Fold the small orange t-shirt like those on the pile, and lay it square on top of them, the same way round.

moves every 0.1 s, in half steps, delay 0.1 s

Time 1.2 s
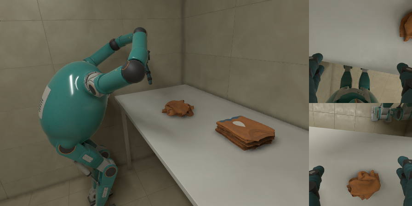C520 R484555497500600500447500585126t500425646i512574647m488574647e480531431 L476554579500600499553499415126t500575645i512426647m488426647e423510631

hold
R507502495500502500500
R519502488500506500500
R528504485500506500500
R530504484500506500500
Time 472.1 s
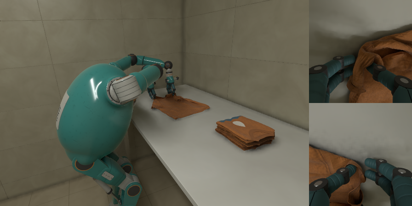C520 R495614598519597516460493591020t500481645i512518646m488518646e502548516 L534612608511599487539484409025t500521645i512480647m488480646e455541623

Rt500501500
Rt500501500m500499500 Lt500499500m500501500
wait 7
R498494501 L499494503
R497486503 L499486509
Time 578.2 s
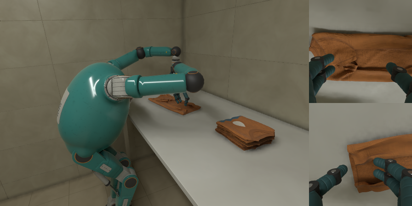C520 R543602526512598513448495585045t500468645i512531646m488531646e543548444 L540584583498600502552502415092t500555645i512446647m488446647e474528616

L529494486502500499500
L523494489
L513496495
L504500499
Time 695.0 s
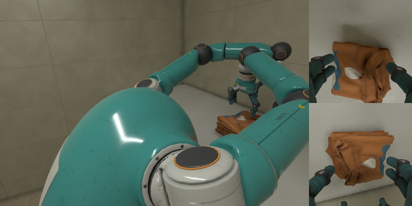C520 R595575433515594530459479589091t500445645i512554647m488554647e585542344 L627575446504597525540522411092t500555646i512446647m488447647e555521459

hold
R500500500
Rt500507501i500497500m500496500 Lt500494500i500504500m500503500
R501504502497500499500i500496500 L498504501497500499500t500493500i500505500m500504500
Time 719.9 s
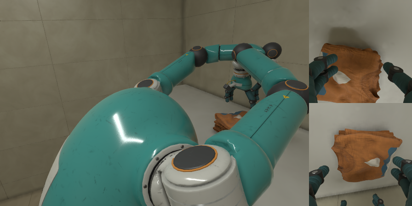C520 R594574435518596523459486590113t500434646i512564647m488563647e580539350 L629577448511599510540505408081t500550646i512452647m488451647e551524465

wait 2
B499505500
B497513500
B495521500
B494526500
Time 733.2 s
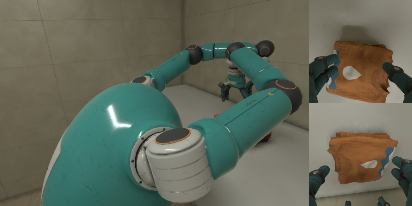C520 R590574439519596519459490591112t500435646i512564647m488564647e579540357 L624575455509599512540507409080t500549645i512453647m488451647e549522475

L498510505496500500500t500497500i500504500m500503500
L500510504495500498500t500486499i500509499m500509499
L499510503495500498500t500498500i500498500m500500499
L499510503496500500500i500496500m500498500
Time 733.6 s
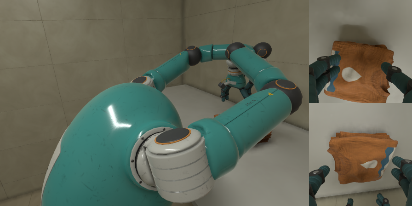C520 R590574439519596519459490591112t500435646i512564647m488564647e579540357 L623578456510599508540504409067t500542645i512460646m488458647e548524477

L500510504496500500500
L500512504496500500500
L498512505496500500500
L498512505496500500500
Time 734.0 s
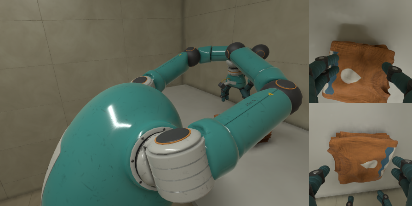C520 R590574439519596519459490591112t500435646i512564647m488564647e579540357 L623580456510599505540500409076t500547646i512454646m488454647e547525479

L500510504495502498500
L499510503495502498500
L499512503496500500500
L499512503496500500500
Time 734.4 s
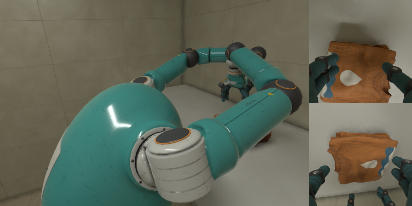C520 R590574439519596519459490591112t500435646i512564647m488564647e579540357 L623582457511599501540497408076t500547646i512454646m488454647e546527481

L500510504496500500500
L500510504496500500500
L501512502496500500500
L501512502496500500500
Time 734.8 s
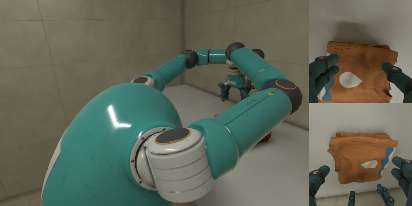C520 R590574439519596519459490591112t500435646i512564647m488564647e579540357 L623585458512599498540494408076t500547646i512454646m488454647e545528482

L499512503496500500500
L499510503495500498500
L499510503
L499512503496500500500
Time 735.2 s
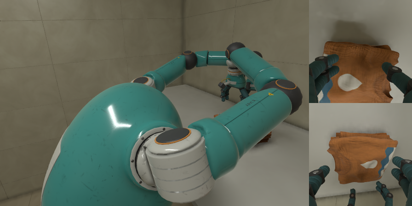C520 R590574439519596519459490591112t500435646i512564647m488564647e579540357 L623587458513599494540490409076t500547646i512454646m488454647e544530484

L501512502496500500500
L501512502
L500510500497500499500
L498512501497500497500
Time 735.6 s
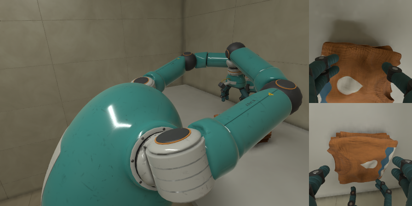C520 R590574439519596519459490591112t500435646i512564647m488564647e579540357 L623590459513599492540488409076t500547646i512454646m488454647e544531485

L498512501497500497500
L501512502497500499500
L501510502496500500500
L500510500e495502504
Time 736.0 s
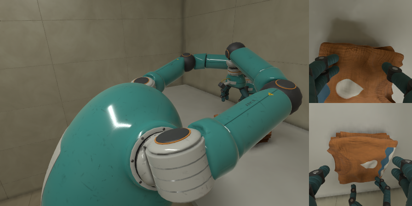C520 R590574439519596519459490591112t500435646i512564647m488564647e579540357 L623592459514598490539485409076t500547646i512454646m488454647e543533486

L498512501497502499500e493500505
L499512503497502497500e496504506
L498512505497500499500e496506506
L497508503497500499500
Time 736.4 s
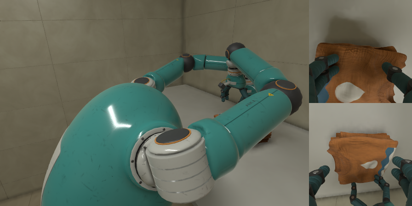C520 R590574439518597519459490591112t500435646i512564647m488564647e579540357 L622595459515598487539482409076t500547646i512454646m488454647e542533487

L494508502496500500500
L493508505
L492504507497500499500
L490502508
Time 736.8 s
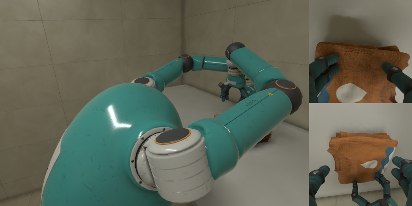C520 R590574439519596519459490591112t500435646i512564647m488564647e579540357 L621596460516598485538480410076t500547646i512454646m488454647e540534489

L490502508
L492502507
L492500507
L492500507
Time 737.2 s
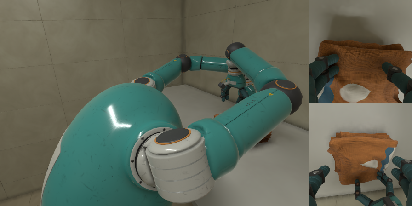C520 R590574439519596519459490591112t500435646i512564647m488564647e579540357 L619597462516597485538479410076t500547646i512454646m488454647e538534491

L490500508
L490502506
L490500506
L490500508
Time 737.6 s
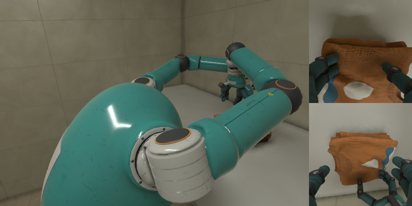C520 R590574439519596519459490591112t500435646i512564647m488564647e579540357 L617597463516597485538479410076t500547646i512454646m488454647e536534492

L492500507
L491502506
L493500505
hold
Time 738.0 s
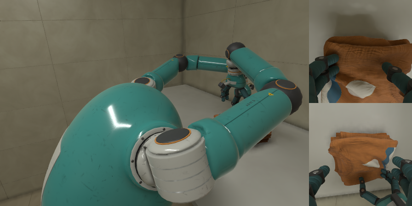C520 R590574439519596519459490591112t500435646i512564647m488564647e579540357 L615597464516597485538479410076t500547646i512454646m488454647e534534494

hold
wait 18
L500490500t500503500i500497500m500497500
L500480500t500512500i500488500m500488500
L500472500t500518500i500482500m500481500
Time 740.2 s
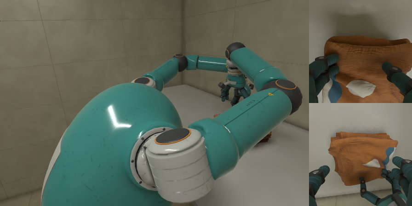C520 R590574439519596519459490591112t500435646i512564647m488564647e579540357 L615596465516598485538480410077t500548646i512454646m488453647e534534494

L500470500t500524500i500479501m500479501
L502468499502500499500t500517500m500486500
L502470499504500500500i500490499m500490499
L501472497510500503500t500503499i500495499
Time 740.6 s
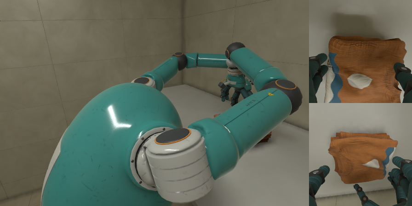C520 R590574439519596519459490591112t500435646i512564647m488564647e579540357 L615589465516598485538480410124t500572646i512431647m488431648e534532494

L502470495512498504500
L505470491514498503500
L508472488514500503500
L510474487514500503500e521474472
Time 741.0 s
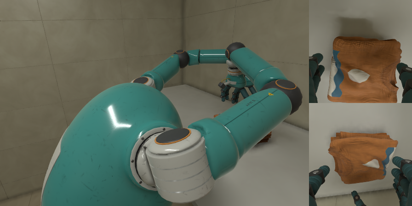C520 R590574439519596519459490591112t500435646i512564647m488564647e579540357 L616583464514599493539488409126t500575645i512426646m488426647e536528490

L511474485514500503500e523474470
L514474482514498503500e524482469
L514478482514498503500
L515480479514500503500
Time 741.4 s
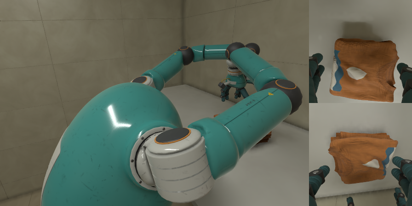C520 R590574439519597519459490591112t500435646i512564647m488564647e579540357 L618577461512599504540499408126t500575645i512426646m488426647e541524484

L515484479514500503500
L514488482511500502500
L514490482509500501500
L512492482509498501500
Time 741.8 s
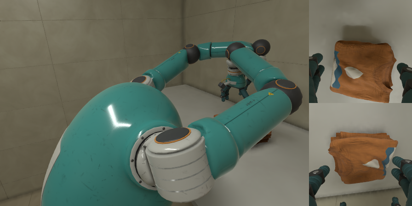C520 R590574439519596519459490591112t500435646i512564647m488564647e579540357 L621574457510599514540509409126t500575645i512426646m488426647e546521477

L511494485509498501500
hold
hold
L500500500
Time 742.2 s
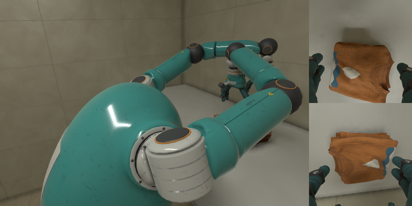C520 R590574439519596519459490591112t500435646i512564647m488564647e579540357 L624572454509598519541514410126t500575645i512426646m488426647e550521472

L500500500
Rt500495500i500504500m500504500
R498498490t500491500i500509500m500509500 L490498502
R495496481i500509500m500509500 L479496506
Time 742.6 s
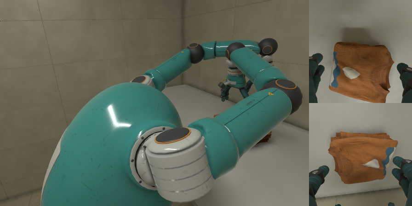C520 R590574439519596519459490591117t500432646i512566647m488567647e579540357 L623572454509598519541514410126t500575645i512426646m488426647e550521472

R491494476t500494500 L472494506497502499500
R491492471 L469492508497502497500
R489492468501500497500 L465492509497500497500
R490492463e517494466 L462492508497500497500
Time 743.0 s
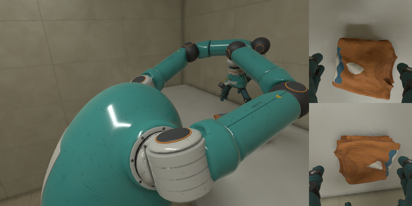C520 R588572433519596519459490591126t500424646i512574647m488574646e582540353 L617571455511598518540512409126t500575645i512426646m488426647e545519478

R489490461e515492466 L459492510497502497500
R487490460e512482465 L457490510497500497500
R487490460497502499500e510476464 L457490510497500497500
R486490458e509476462 L455492511497500497500
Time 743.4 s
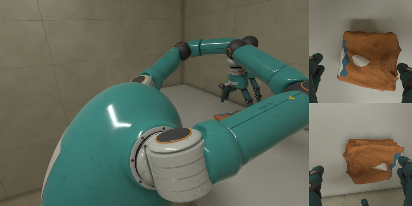C520 R586570425520596519459490591126t500424646i512574647m488574646e585538345 L608569458514598515540508409126t500575645i512426646m488426647e537518485

R485490456499500498500e510482460 L456492513497500497500
R488488458e508476456 L455488511496500495500
R488490458e507480463 L455490511497502497500
R487490460e504486466 L457490510497502497500
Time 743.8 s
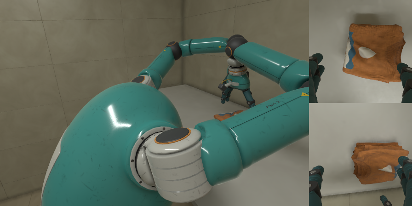C520 R583568415521596519459491591126t500424646i512574647m488574646e587533336 L598567460518598513540505409126t500575645i512426646m488426647e527518492

R487494462498500501500 L459494510497500497500
R490492463499500498500 L461492509497500497500
R489490468499500498500 L465490509
R490492469e500484472 L469492508499500498500
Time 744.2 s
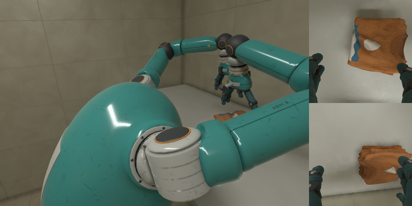C520 R580566407522596519459492591126t500424646i512574647m488574646e588531328 L590565462520597511540502408126t500575645i512426646m488426647e518519497

R492494473e495472472 L472494506499500496500
R494494479e497480475 L477496507
R495496487e498492490 L486498503498500501500
Re499494496 L496498501
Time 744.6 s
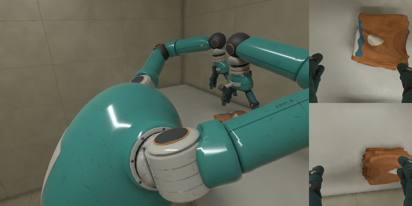C520 R578565402522596518459492591126t500424646i512574647m488574646e588527323 L584564464522597510540500408126t500575645i512426646m488426647e511520500

hold
R501502502499500498500 L500500500500500500500
R500502500
R500500500 L500500500
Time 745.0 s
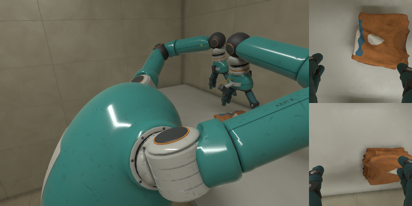C520 R578565401523596518459493591126t500424646i512574647m488574646e588527322 L584564464522597509540500408126t500575645i512426646m488426647e511520500

hold
hold
hold
hold
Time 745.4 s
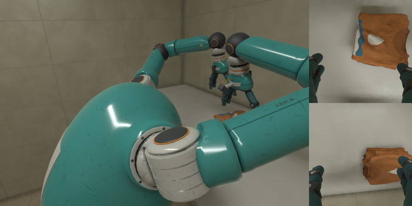C520 R578565401523596518459493591126t500424646i512574647m488574646e588527322 L584563464522597509540500408126t500575645i512426646m488426647e511520501

hold
hold
hold
hold
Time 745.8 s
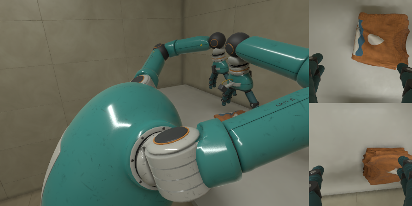C520 R578565401523596518459493591126t500424646i512574647m488574646e588527322 L584563464522597509540500408126t500575645i512426646m488426647e511520501

done
